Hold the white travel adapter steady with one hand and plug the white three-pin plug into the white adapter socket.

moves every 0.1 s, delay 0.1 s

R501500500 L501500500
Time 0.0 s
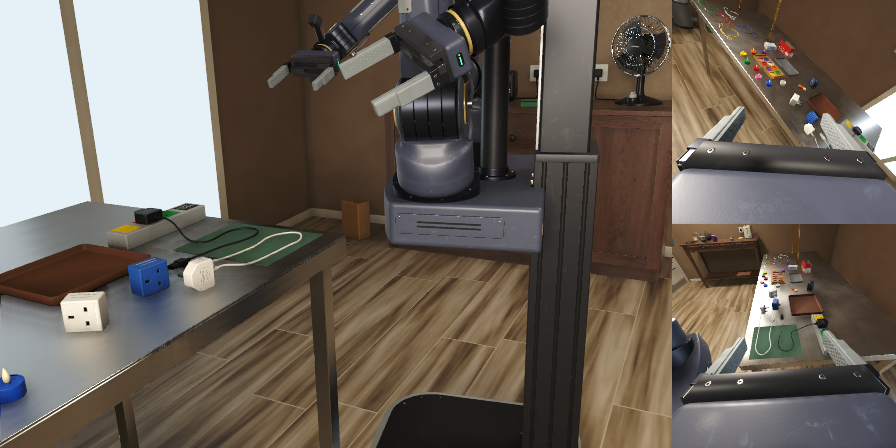C517 R473530622451537421414496552110e562457664 L505519459411542485470469590110e534449528

L500500500
L499502497500500499500
L497506493501499498500
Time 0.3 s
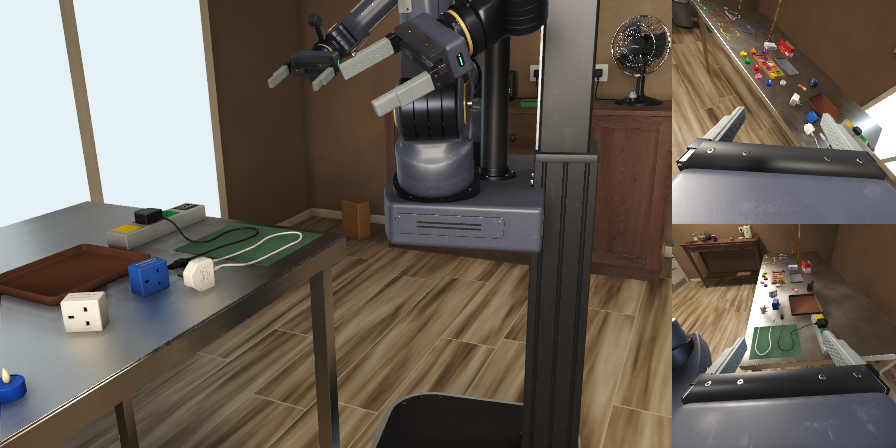C517 R473530622451537421414496552110e562457664 L505519459411543485470469590110e534449528

L495510487502498497500
L492514483502498496500
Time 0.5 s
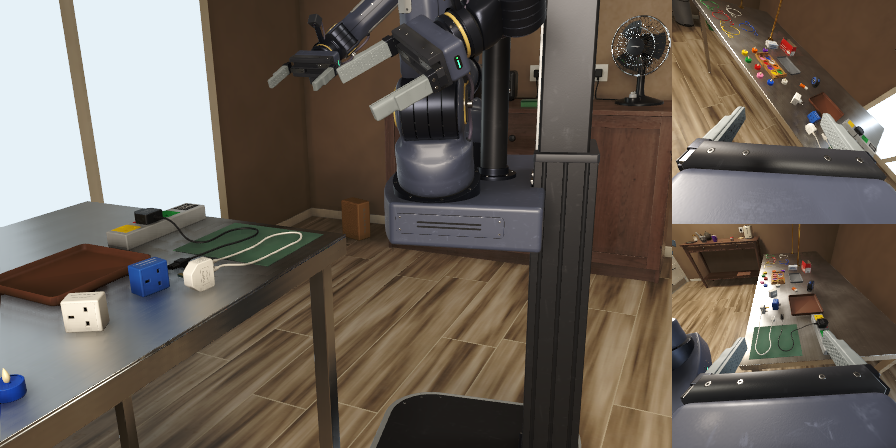C517 R473530622451537421414496552110e562457664 L504521458412544484468469590110e534449527

L488518478502497494500
L484522475502496493500
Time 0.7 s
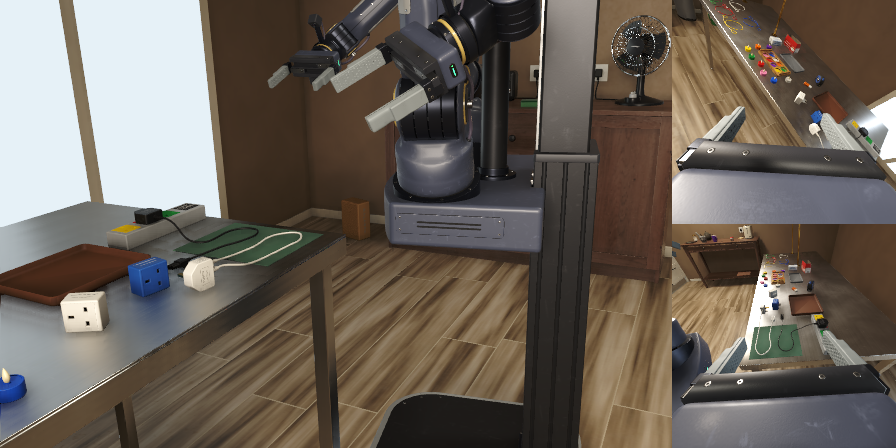C517 R473530622451537421414496552110e562457664 L502523455413546484467469589110e534449524

R500499500 L480526472503495492500
L476529469502495491500
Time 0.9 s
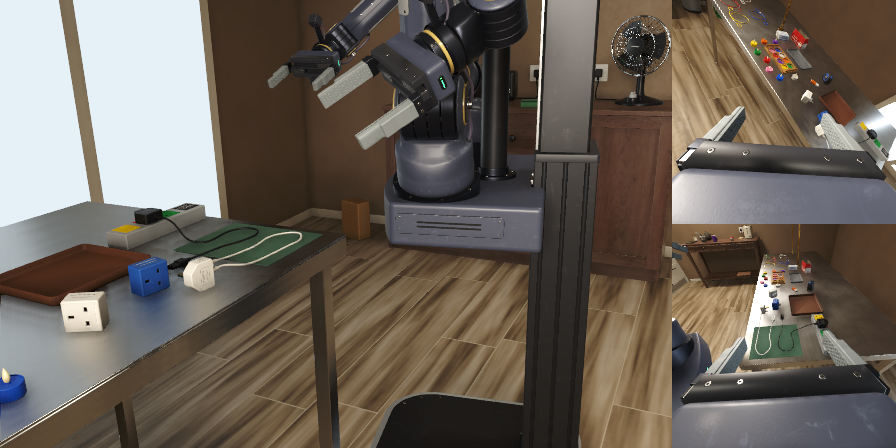C517 R473530622451537421414496552110e562457664 L498529449417552482462470587110e534450521

L471530468502495491500
L466532469501494491500
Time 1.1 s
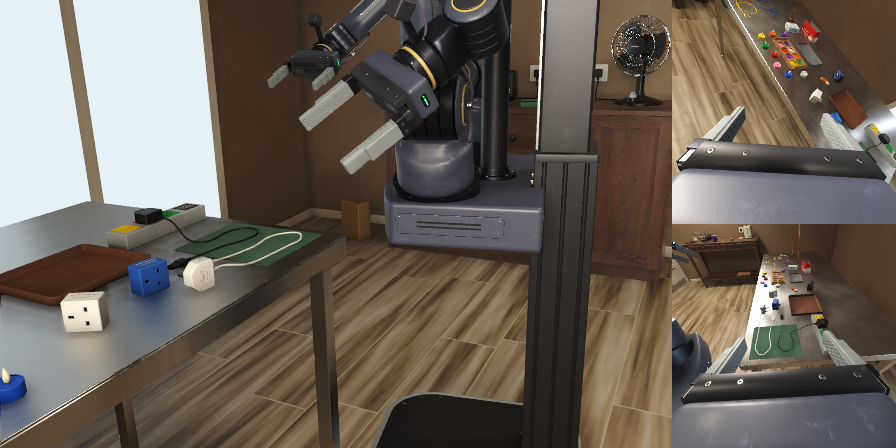C517 R473530622451537421414496552110e562457664 L492535443421558480458471586110e533451515

L460534470501493491500
L454535473500492491500
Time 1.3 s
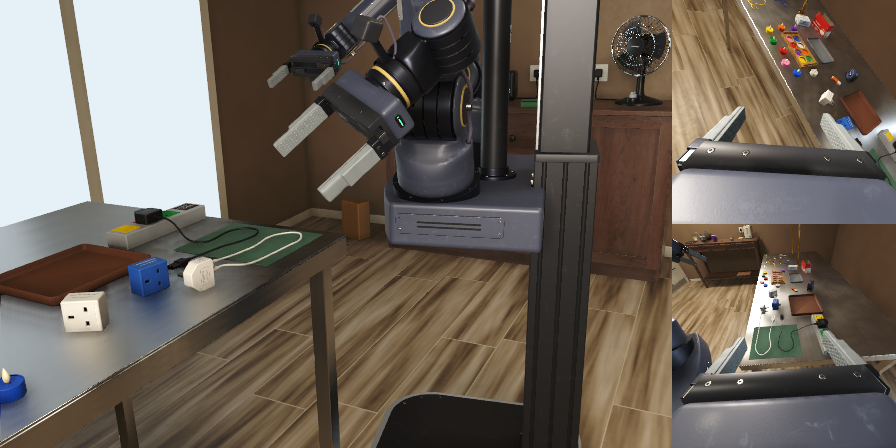C517 R473530622451537421414496552110e562457664 L485541437425563478453473584110e531452510

L448534476499491491500
L444533482499490492500
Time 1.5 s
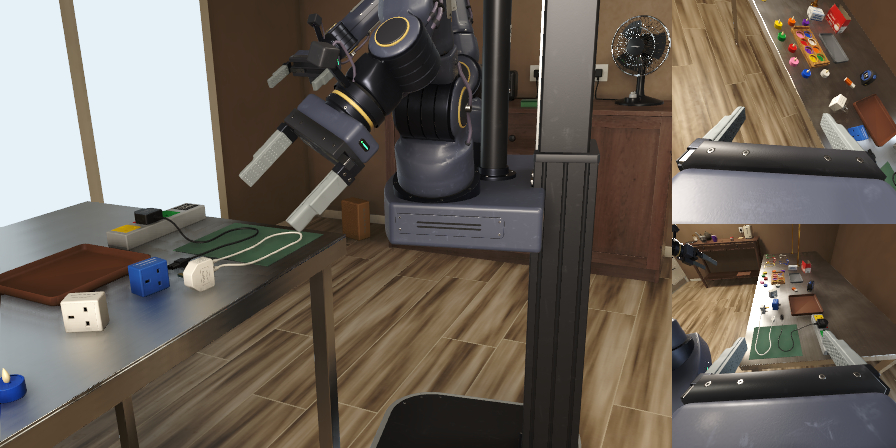C517 R473530622451537421414496552110e562457664 L474549432431567474446476581110e529455503

L441532489499490493500
L438531497498490494500
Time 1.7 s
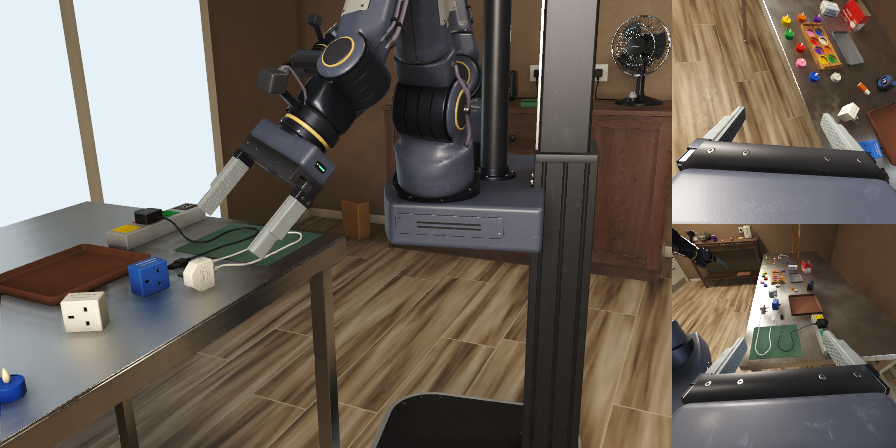C517 R473530622451537421414496552110e562457664 L466554429435570470442479578110e525457498

L438528505498490495500
L438526513498489496500
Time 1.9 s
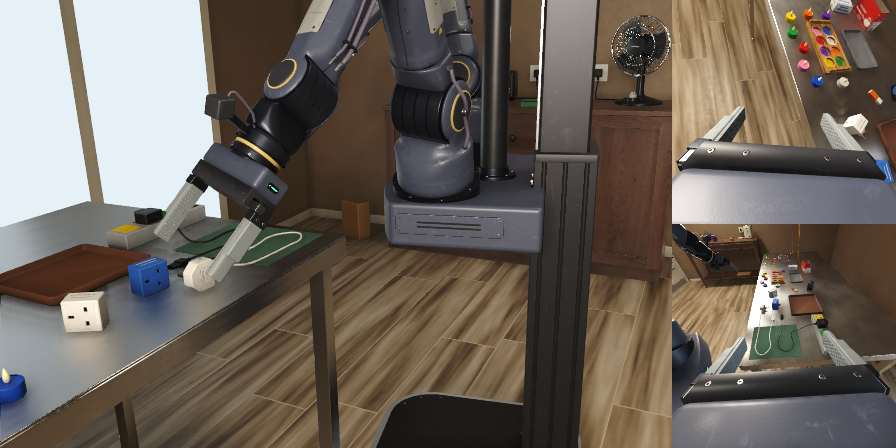C517 R473530622451537421414496552110e562457664 L450562429442573464434483573110e519461493

L439524521498489497500
L443521529498489497500
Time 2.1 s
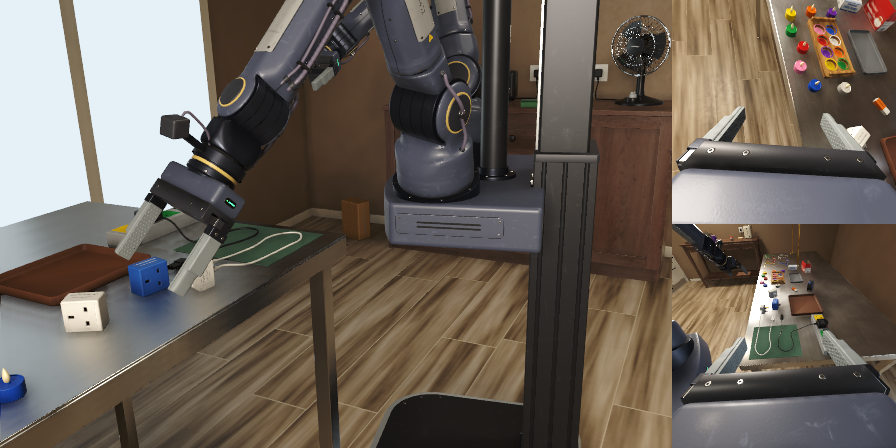C517 R473530622451537421414496552110e562457664 L437568432447574459428486568110e512465490

L450518534499489497500e467521494
L454517540499489497500e467522497
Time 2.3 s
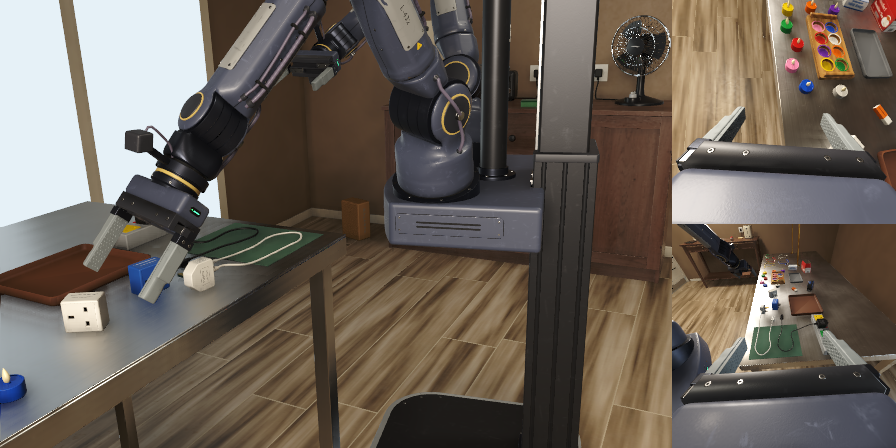C517 R473530622451538421414496552110e562457664 L426572439452575454423488563110e505470488

L462515543499489497500e468522500
L468512545499490498500e469519505
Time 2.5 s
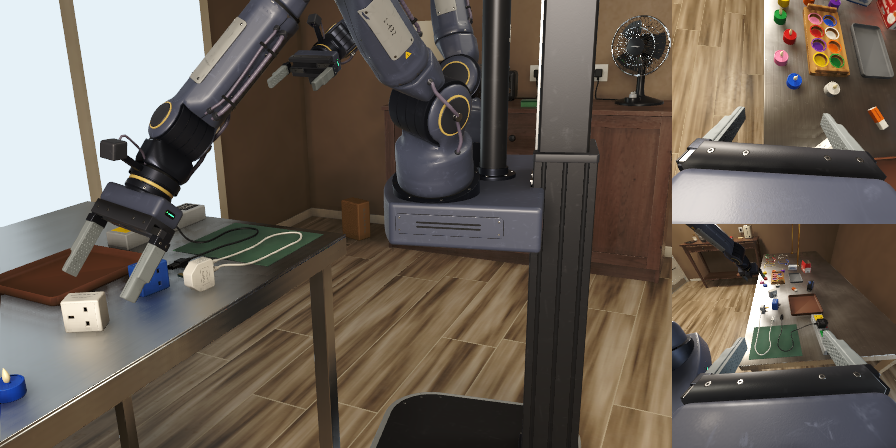C517 R473530622451538421414496552110e562457664 L418576447457575450418491557110e498474488

L474510546499491497500e470519507
L480509544499492497500e472518508
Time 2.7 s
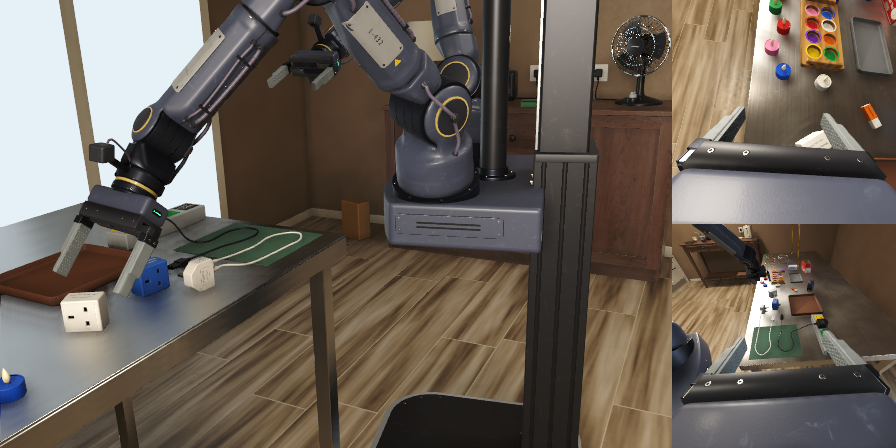C517 R473530622451537421414496552110e562457664 L411579457462576447414492550110e492478489

L486507541499493497500e476516509
L490506540499493497500e478515510
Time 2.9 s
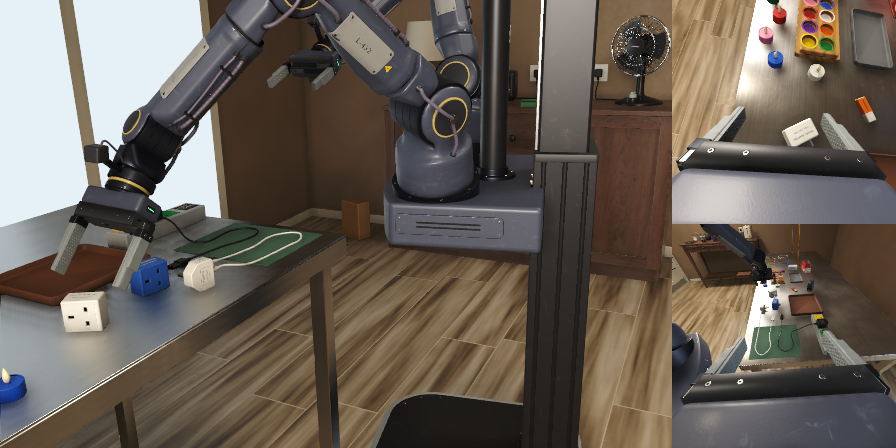C517 R473530622451537421414496552110e562457664 L408581466467576444411495546110e486482491

L494504534499494497500e482513509
L496503530499495498500e485511508
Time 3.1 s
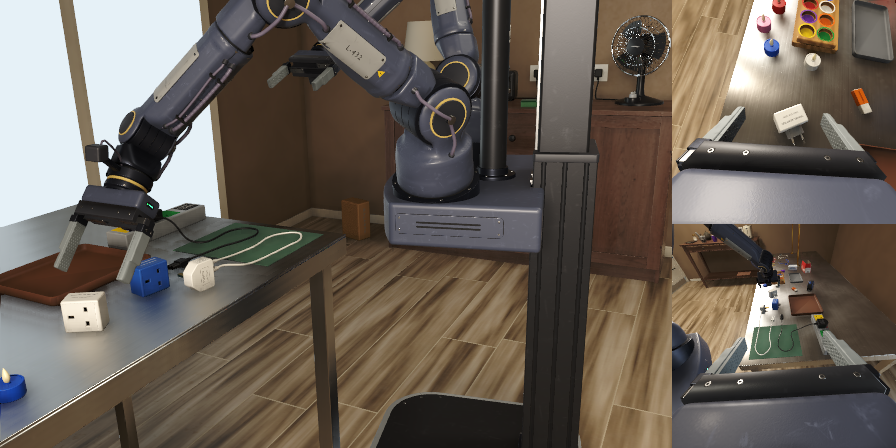C517 R473530622451537421414496552110e562457664 L406582474472577442409497541110e482485493

L498502523499496498500e488508507
L500501517e491506506
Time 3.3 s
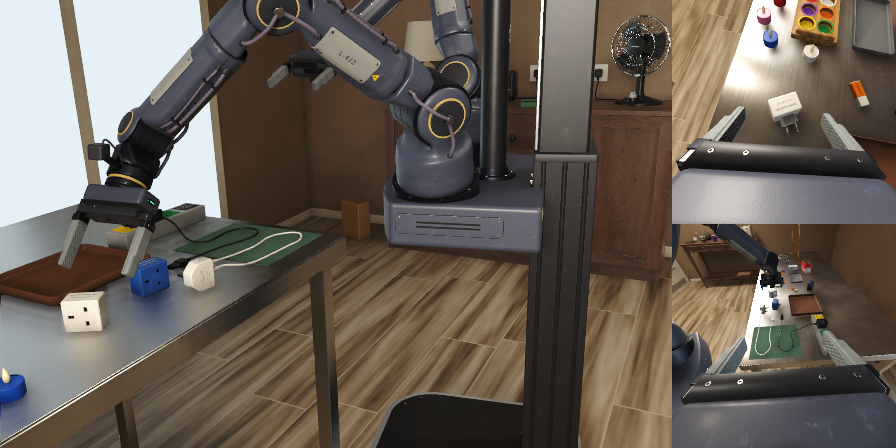C517 R473530622451537421414496552110e562457664 L406582480474576441408499538110e479487495

L500500510500498499500
L501500504500499500500
